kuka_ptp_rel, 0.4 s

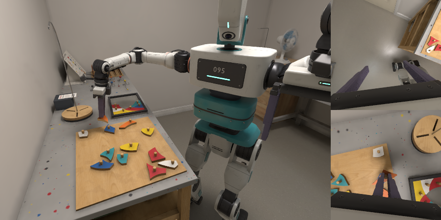R joints 88 89 -87 104 -98 86 64, 399 -523 108, 11 -11 -99, -75 -66 -1, 12. L joints -22 132 38 100 129 -91 32, 409 318 310, 0 0 -100, 0 -100 0, 128. Torso joints 336. Base. Camera 850 295 573, -69 -57 -46, -63 78 -2

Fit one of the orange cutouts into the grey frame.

R: PTP_REL {A1 0.42, A2 19.23, A3 -0.28, A4 7.00, A5 0.31, A6 0.94, A7 6.53}
R: GRIP(0.0)
L: PTP_REL {A1 0.20, A2 0.24, A3 0.20, A4 -0.54, A5 0.32, A6 -0.54, A7 -0.20}
SET_torso({t1 -4.2})
